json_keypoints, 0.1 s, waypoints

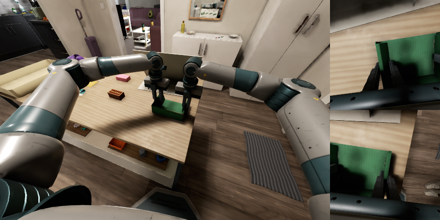R 601 -17 28, 0 0 -100, -18 -98 0, 8. L 633 151 28, -1 -4 -100, -19 -98 4, 28. Base. Camera 134 16 497, 68 13 -72, 19 -98 0
{"right": {"points": [600.7, -16.5, 148.4, 603.2, -2.9, 28.4, 598.0, -30.9, 28.4]}, "left": {"points": [633.9, 156.6, 148.0, 628.7, 128.1, 29.1, 637.6, 174.8, 27.0]}, "base": [0.0, 0.0, 0.000]}

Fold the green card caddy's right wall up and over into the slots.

{"right": {"points": [600.5, -18.0, 143.6, 602.7, -4.5, 23.8, 598.3, -28.3, 23.5]}, "left": {"points": [634.7, 158.3, 144.8, 630.3, 134.7, 25.2, 638.3, 177.3, 24.4]}, "base": [0.0, -0.2, 0.000]}
